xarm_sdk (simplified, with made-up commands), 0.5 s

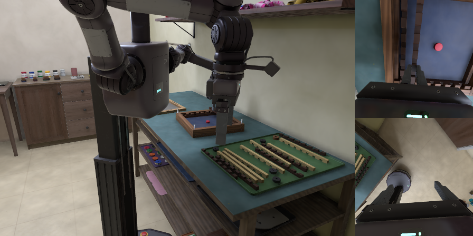R 433 -357 390, 0 0 -100, 0 -100 0, 110. L 233 734 92, 2 -3 -100, -81 -58 0, 12. Base. Camera 495 -901 608, -29 90 -34, 95 31 0
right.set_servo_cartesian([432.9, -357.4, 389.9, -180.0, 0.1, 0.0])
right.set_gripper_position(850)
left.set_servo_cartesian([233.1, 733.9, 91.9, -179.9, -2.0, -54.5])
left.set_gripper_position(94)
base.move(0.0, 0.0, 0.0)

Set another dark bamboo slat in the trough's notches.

right.set_servo_cartesian([432.7, -357.6, 389.9, -179.9, 0.2, 0.0])
left.set_servo_cartesian([233.3, 732.3, 90.6, -179.9, -2.0, -54.5])
left.set_gripper_position(2)
